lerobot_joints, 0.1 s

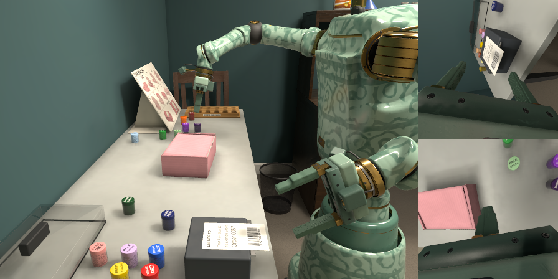R joints 114 40 -113 96 114 -71 77, 573 -182 922, 21 17 -96, -2 -98 -18, 0. L joints 106 128 -132 136 -21 -24 8, 363 480 904, 92 11 -38, -39 0 -92, 86. Torso joints 266. Base. Camera 493 957 1207, 3 -94 -33, -100 -3 -1
{"right_j1.pos": 114.0, "right_j2.pos": 40.2, "right_j3.pos": -112.6, "right_j4.pos": 96.3, "right_j5.pos": 114.1, "right_j6.pos": -70.8, "right_j7.pos": 76.7, "right_grip.pos": 0, "left_j1.pos": 105.6, "left_j2.pos": 127.6, "left_j3.pos": -131.6, "left_j4.pos": 135.7, "left_j5.pos": -21.4, "left_j6.pos": -24.0, "left_j7.pos": 8.4, "left_grip.pos": 78, "t1.pos": 265.7, "forward.pos": 0.0, "left.pos": 0.0, "turn_left.pos": 0.0}

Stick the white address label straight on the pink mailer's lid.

{"right_j1.pos": 114.0, "right_j2.pos": 40.1, "right_j3.pos": -112.6, "right_j4.pos": 96.1, "right_j5.pos": 114.3, "right_j6.pos": -70.9, "right_j7.pos": 76.6, "right_grip.pos": 27, "left_j1.pos": 106.8, "left_j2.pos": 127.1, "left_j3.pos": -132.9, "left_j4.pos": 134.9, "left_j5.pos": -21.9, "left_j6.pos": -24.2, "left_j7.pos": 8.6, "left_grip.pos": 42, "t1.pos": 265.7, "forward.pos": 0.1, "left.pos": 0.0, "turn_left.pos": 0.0}
